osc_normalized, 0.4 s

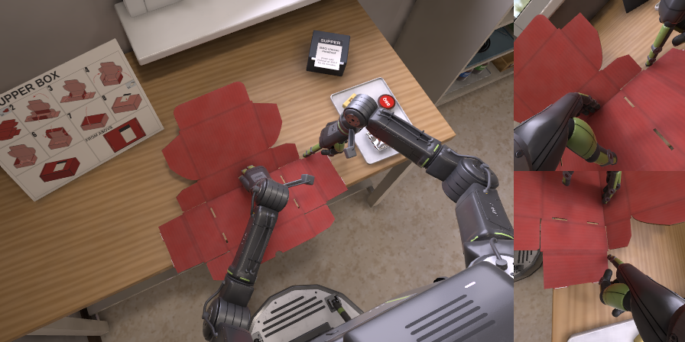R 491 -273 808, -28 -36 -89, 55 70 -46, 0, tips 29 83 80, 31 145 95, 6 40 64, -10 38 59, -13 28 93. L 484 -16 807, -10 2 -99, -99 7 11, 88, tips 15 5 124, 21 -98 125, 4 -98 125, -13 -99 121, -28 -99 105. Base. Camera 148 166 1885, 34 -17 -92, -42 -91 1

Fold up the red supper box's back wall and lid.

[0.080, -0.016, 0.086, 0.023, -0.019, 0.006, 0.99, 0.000, 0.000, 0.000, -0.071, -0.039, 0.035, 0.000, 0.000, 0.000, 0.000, 0.000, 0.000, 0.000, 0.000, 0.000, -0.177, -0.003, 0.027, 0.000, -0.007, -0.007, -0.85, 0.000, 0.000, 0.000, 0.000, 0.000, 0.000, 0.000, 0.000, 0.000, 0.000, 0.000, 0.000, 0.000, 0.000, 0.000, 0.000, 0.000, 0.000]
